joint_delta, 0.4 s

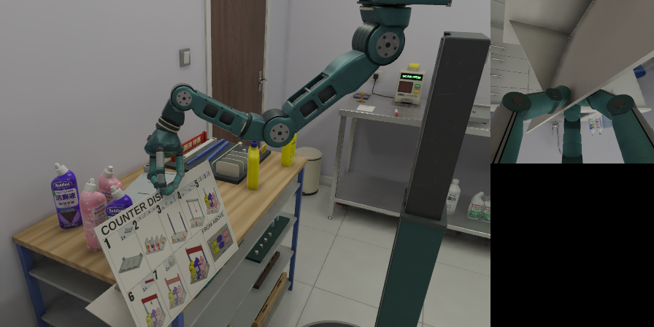R joints -34 43 75 7 -88 -128, 485 401 275, -34 50 -80, -92 0 39, 0, tips 0 -11 152, 6 3 152, -5 3 151. Torso joints 838. Base. Camera -42 1054 718, 39 -83 -41, -90 -43 2

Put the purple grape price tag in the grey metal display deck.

R519539386509573473518t500520488i476486480m523486481 B500500500
